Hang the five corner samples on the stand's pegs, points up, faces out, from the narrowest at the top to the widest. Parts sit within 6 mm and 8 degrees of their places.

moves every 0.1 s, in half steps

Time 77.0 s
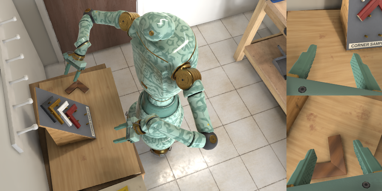C559 R396848484460577451421499562064e418822582 L469825384419558494498507600060e581818381

R502504502500506498500 L553498464514488481500
L534498479509492489500
L515498489
R500500500
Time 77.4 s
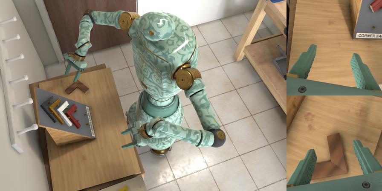C559 R397849484460578452423500564064e418822581 L478824379425565494492500600060e587812381

hold
hold
R498516498
R497536494
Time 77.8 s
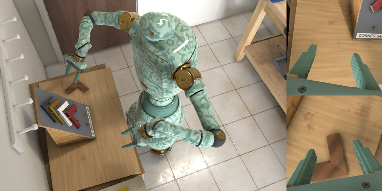C559 R396852484460578452423500564064e419823581 L478824379425565494492500600060e587812381

R497556488e504514496
R495568484498498500500e492486497
R495562488e482462499 L502500500
R497550492e473444492
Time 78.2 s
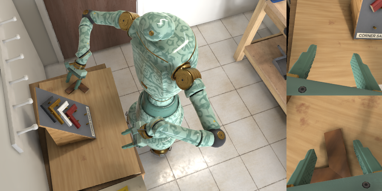C559 R395865480460578451422500563064e417821580 L478825379425566494492500600060e587812381

R501534492e465428481
R500522498e468422479
R500512506e481444488
Re494478496
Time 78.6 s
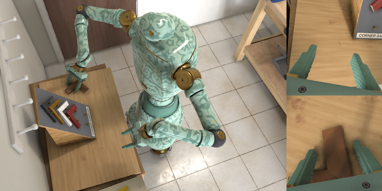C559 R395870480460577451423500563064e411807576 L478825379425566494492500600060e588812381

R502502502
R500502502502500500460
R500500500502500500460
R502498500500500500460
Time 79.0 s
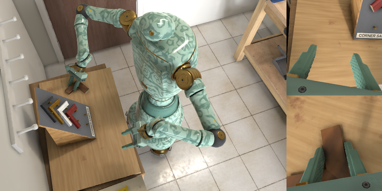C559 R395870480460578451423500563035e411806576 L478825379425566494492500600060e588812381

R502500500500500500490
R500500500500500500490
R500498500500500500490
hold
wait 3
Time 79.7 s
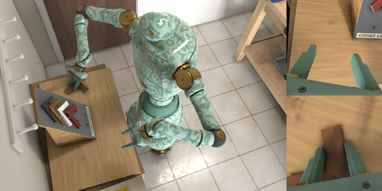C559 R395870480460578451423500563035e411806576 L478825379425565494492500600060e588812381

R502486500
R502470500500498500500
R506458499503488506500
R513452493507478513500
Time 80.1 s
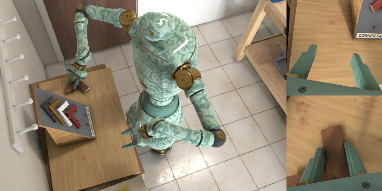C559 R396864480461578451420498560035e411804577 L478825379425565494492500600060e588812381

R519452488511474515500
R526456482513472515500
R532460475511470517500
R537464471511470517500
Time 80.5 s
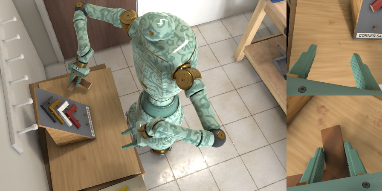C559 R401855476462577449410483541035e409800575 L478825379425565494492500600060e588812381

R539470469511470517500e485480465
R537474467511470517500
R539476463511470515500
R539478461511470515500
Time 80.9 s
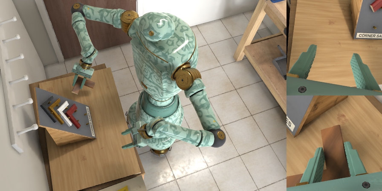C559 R409849469465577446407469517035e406796566 L478825379425565494492500600060e588812381

R537480461511470517500
R537482461511472517500
R538486459511472517500
R536488457511470517500
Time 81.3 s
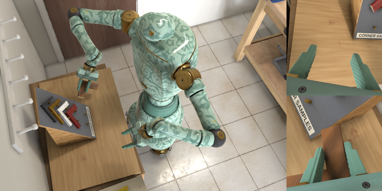C559 R418845460467576445410456493035e404793554 L478825379425566494492500600060e587812381

R534486455511470515500
R534488455511470515500e499472442
R532490452511470517500
R530492454511470517500
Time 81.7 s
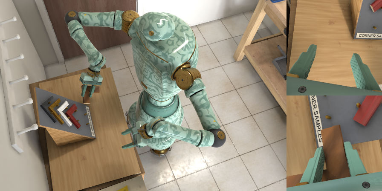C559 R425843450470577444421447469035e403787541 L478824379425566494492500600060e588812381

R528492452511470517500
R526492450511470517500
R524494450511470517500
R522494450511470515500
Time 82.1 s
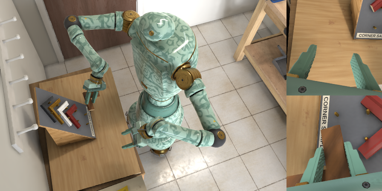C559 R430842440472578444436442450035e406783528 L478825379425566494492500600060e588812381

R518496447511470515500
R514498447511472517500
R510498447511472517500
R504502448509470517500
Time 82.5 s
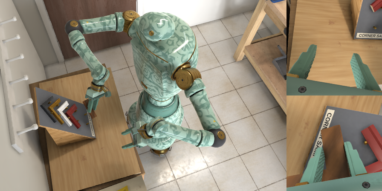C559 R434841426475580445460440431035e410780516 L478825379425566494492500600060e588812381

R496506452509470515500
R489510459509474515500
R488510473507482511500
R489508487503488506500
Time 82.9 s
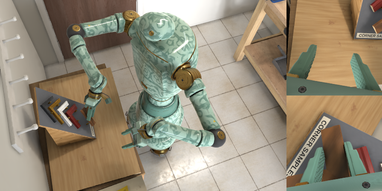C559 R432843418477581445479441422035e413780510 L478825379425566494492500600060e588812381

R492504497502494504500
hold
hold
hold
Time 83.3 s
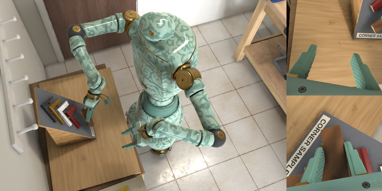C559 R431844417478581446484442420035e413780509 L478825379425565494492500600060e588812381

R492506499
R484514497
R476520494
R473522492
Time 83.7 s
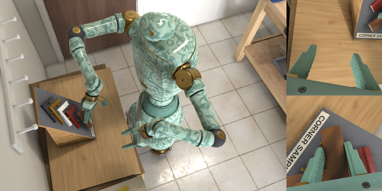C559 R427848415478581446483442420035e412782509 L478825379425566494492500600060e588812381

R476520494
R484514497
R492510499
R498506500
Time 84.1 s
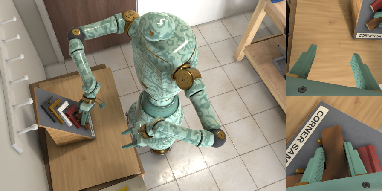C559 R424851415478581446483442420035e412785509 L478825379425565494492500600060e588812381

R500502500
R500500500500500500510
R500498502500500500507
hold
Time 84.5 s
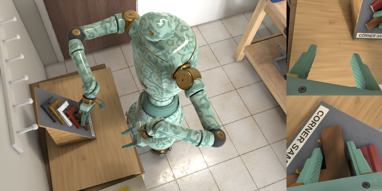C559 R424851415478581446483442420042e412786509 L478825379425565494492500600060e588812381

hold
hold
hold
R510494503
R521486508
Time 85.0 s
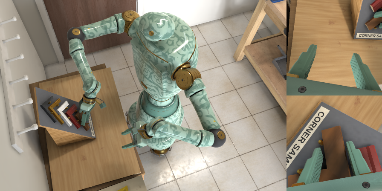C559 R425850415478581446483442420042e412785509 L478825379425566494492500600060e588812381

R537472515
R552460526500500500528
R559456539
R558456551
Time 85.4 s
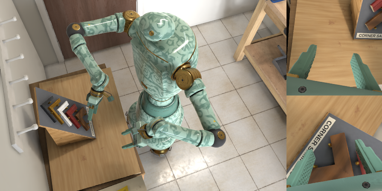C559 R436842422478581445483442420070e412779511 L478825379425565494492500600060e588812381

R555458561
R551460566
R545464566
R537470559
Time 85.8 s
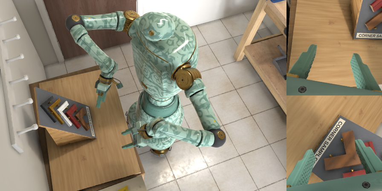C559 R446833436478581445483441421070e412771517 L478825379425565494492500600060e588812381

R526480544e502474518
R516488527e503478512
R509496513e502490504
R504498504
